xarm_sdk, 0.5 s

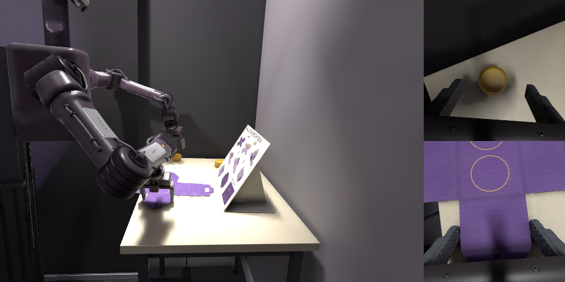R 367 -5 19, 16 43 -89, 93 -36 0, 99. L 552 491 99, 28 31 -91, 74 -67 0, 88. Base. Camera 197 -996 471, 35 91 -22, 94 -35 5
right.set_servo_cartesian([367.1, -5.3, 19.0, 180.0, -27.3, 69.2])
right.set_gripper_position(766)
left.set_servo_cartesian([552.0, 491.4, 99.2, 180.0, -24.6, 47.8])
left.set_gripper_position(680)
base.move(0.0, 0.0, 0.0)

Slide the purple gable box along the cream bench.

right.set_servo_cartesian([355.7, -67.0, 19.9, 180.2, -27.5, 73.2])
right.set_gripper_position(749)
left.set_servo_cartesian([552.0, 491.2, 99.1, 180.0, -24.6, 47.8])
base.move(0.0, -0.1, 0.0)
